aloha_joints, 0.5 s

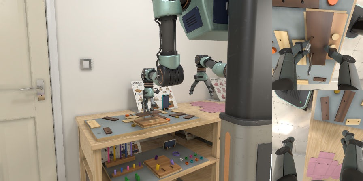R joints 11 -9 101 -9 -111 -32, 467 -192 187, 0 0 -100, 87 50 0, 126, tips 0 -75 146, 12 74 147, -12 74 147. L joints 2 -6 94 -7 -97 15, 434 203 95, 0 1 -100, -97 -26 0, 38, tips 0 27 145, 12 -28 146, -12 -28 146. Torso joints 870. Base. Camera -530 491 326, 97 -21 -10, -21 -98 -2
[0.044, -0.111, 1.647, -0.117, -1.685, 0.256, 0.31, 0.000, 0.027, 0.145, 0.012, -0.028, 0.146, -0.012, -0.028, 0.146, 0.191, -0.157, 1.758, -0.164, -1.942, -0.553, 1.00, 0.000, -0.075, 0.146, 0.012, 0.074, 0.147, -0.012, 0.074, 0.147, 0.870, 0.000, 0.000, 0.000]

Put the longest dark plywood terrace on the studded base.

[0.046, -0.099, 1.532, -0.104, -1.575, 0.273, 0.19, 0.000, 0.007, 0.138, 0.012, -0.012, 0.142, -0.012, -0.012, 0.142, 0.191, -0.158, 1.758, -0.165, -1.942, -0.553, 1.00, 0.000, -0.075, 0.146, 0.012, 0.074, 0.147, -0.012, 0.074, 0.147, 0.870, 0.000, 0.000, 0.000]
